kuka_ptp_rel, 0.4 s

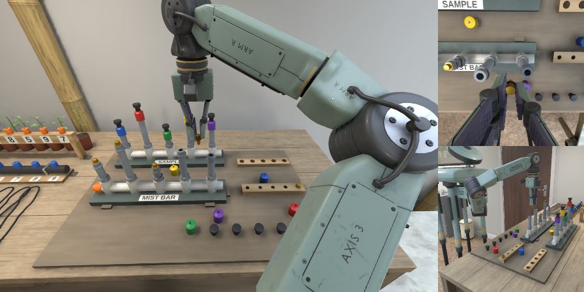R joints 50 121 -64 95 -55 109 -123, 643 55 250, 0 -1 -100, 3 -100 1, 10. Torso joints 603. Base. Head 0 35. Camera 243 1 489, 82 0 -58, 0 -100 0

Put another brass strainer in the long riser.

PTP_REL {A1 -6.37, A2 -0.78, A3 -0.87, A4 -0.13, A5 -1.09, A6 -0.39, A7 5.48}
GRIP(8.3)
